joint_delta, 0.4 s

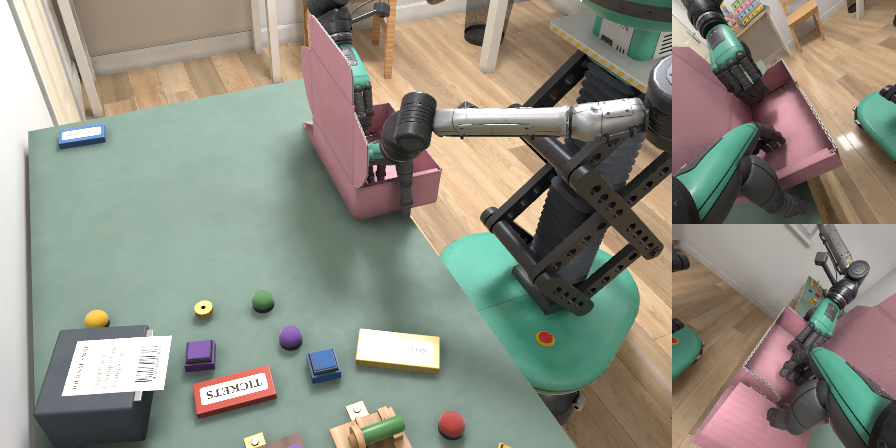R joints 42 29 -35 83 78 -81 -62, 501 -102 853, 1 7 -100, 2 100 7, 48, tips 15 15 124, 21 78 125, 4 78 125, -12 79 122, -28 80 110. L joints 73 35 -86 75 -77 58 126, 515 91 822, -6 8 -99, -8 99 9, 84, tips 15 3 124, 21 -96 125, 4 -96 125, -13 -97 122, -27 -97 106. Torso joints 276. Base. Camera 886 799 1482, -26 -69 -68, -93 36 0

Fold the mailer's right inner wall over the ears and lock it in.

R433520581506600528433511t499492500i500505500m500505500r500505500l501505500 L499479487474492510505509t500500500i499500500m498481499r500500500l500500500 B500500500
